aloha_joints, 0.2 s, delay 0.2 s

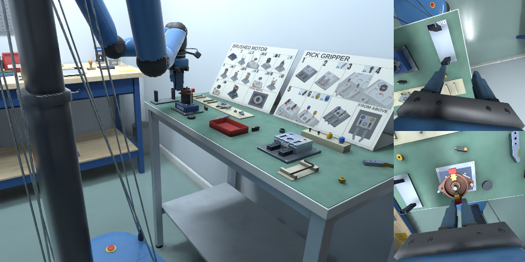R joints -37 11 99 0 -110 -133, 413 38 111, 0 0 -100, -16 -99 0, 14. L joints 3 18 89 0 -107 -38, 540 240 107, 0 0 -100, 57 82 0, 62. Torso joints 843. Base. Camera -353 -926 380, 63 69 -36, 74 -67 1
[0.052, 0.311, 1.556, -0.002, -1.868, -0.655, 0.66, -0.652, 0.195, 1.730, -0.001, -1.923, -2.330, 0.15, 0.843, 0.000, 0.000, 0.000]

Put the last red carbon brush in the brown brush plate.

[0.052, 0.311, 1.555, -0.002, -1.868, -0.655, 0.66, -0.653, 0.193, 1.725, -0.001, -1.916, -2.328, 0.08, 0.843, 0.000, 0.000, 0.000]
